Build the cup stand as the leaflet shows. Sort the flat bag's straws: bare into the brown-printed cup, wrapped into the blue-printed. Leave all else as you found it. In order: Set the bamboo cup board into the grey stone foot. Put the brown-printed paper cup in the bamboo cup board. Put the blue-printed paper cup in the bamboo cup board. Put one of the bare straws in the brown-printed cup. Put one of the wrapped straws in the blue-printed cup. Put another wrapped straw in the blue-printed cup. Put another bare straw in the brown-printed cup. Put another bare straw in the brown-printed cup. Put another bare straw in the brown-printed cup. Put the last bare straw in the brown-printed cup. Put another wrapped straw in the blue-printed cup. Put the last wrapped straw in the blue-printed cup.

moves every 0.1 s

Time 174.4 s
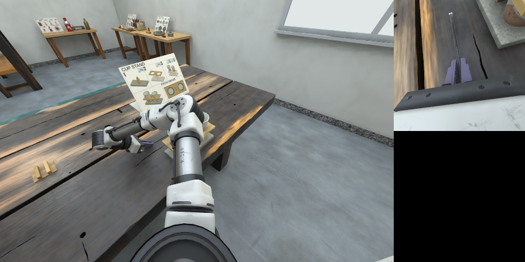C543 R441638372554567552569500428009e491563334

hold
R501504501
R501498501e502494499
R501487501
R501474501500500500500
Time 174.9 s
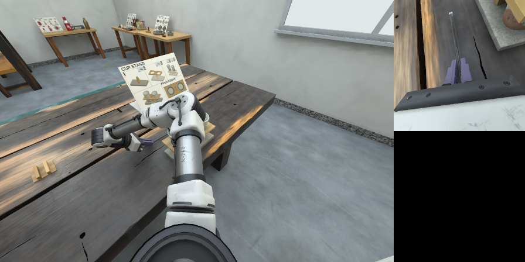C543 R441635372553567551569500428009e492561333

R500471500
R500478500
R500487500
R500494500
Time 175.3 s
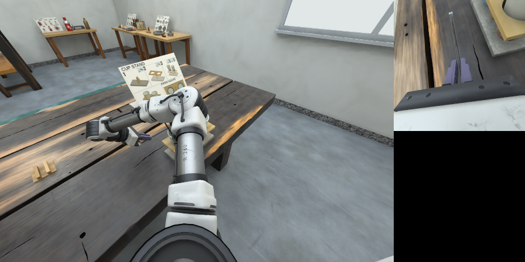C543 R441627372553567551569500428009e494556332

hold
hold
hold
R501493501
R502484503501500501500e504487496
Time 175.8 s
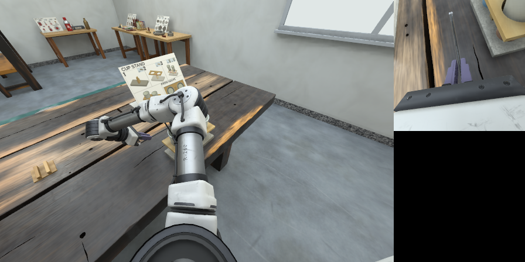C543 R442626373553567551569500428009e494555332

R504470507502501502500
R507458512503501503500
R512448518504501504500
R517443522506501505500e523470487
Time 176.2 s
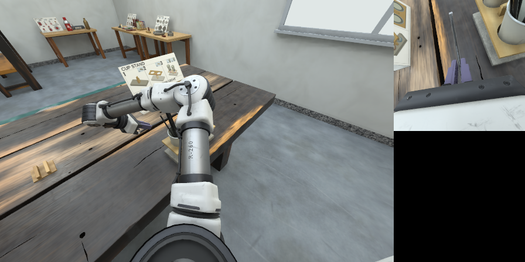C543 R445609377551567553568506427009e500546329

R521443525507502506500e527475487
R525444527508502508500e532487490
R530447527509503510500e539500493
R534448525510503511500e540501491
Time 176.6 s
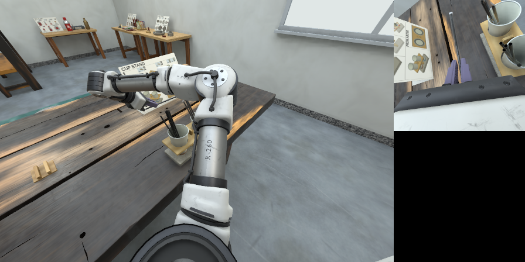C543 R455585388545567559564522427009e514540325

R537449522511503514500e543500487
R539450519512504517500e546506486
R542453514513505521500e550509483
R545456508513505524500
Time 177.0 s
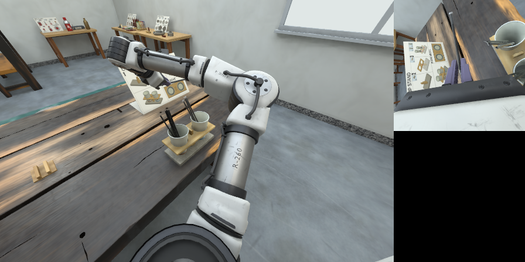C543 R471564396532566568551548429009e533541319

R546458501513505529500
R546461495511506533500
R545468489508506537500
R542474485505506539500e546538472
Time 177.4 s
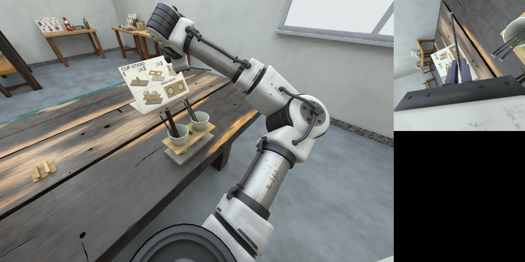C543 R488549395511564576522573435009e555551308

R538482481502506540500e538542475
R532489478498505540500e530545479
R527498478493505540500e522544483
R523506478488505540500e516546486
